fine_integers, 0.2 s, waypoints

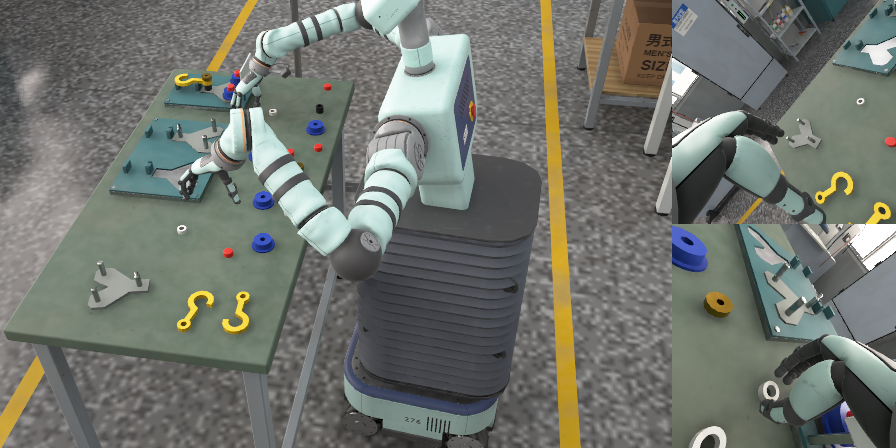R 594 -254 822, 0 0 -100, 71 70 0, 29, tips 13 19 104, 18 60 105, 4 61 105. L 392 427 1088, 0 0 -100, -100 0 0, 81, tips 13 10 103, 18 -89 104, 3 -89 105. Base. Camera -159 1465 2022, 21 -72 -66, -96 -26 -2
59354,-25413,82187,12176,28959,27,2886,1289,1888,10420,1770,5986,10529,353,6083,10497,39233,42713,108779,22191,-22216,-17,8060,1268,1029,10332,1784,-8899,10428,347,-8948,10526,0,0,0

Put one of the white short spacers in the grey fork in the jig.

59369,-25425,81333,12276,28918,38,1677,1295,2444,10418,1769,5188,10530,355,5434,10496,39223,42772,108759,22199,-22223,-9,8060,1268,1029,10332,1784,-8899,10428,347,-8948,10526,10,78,-3
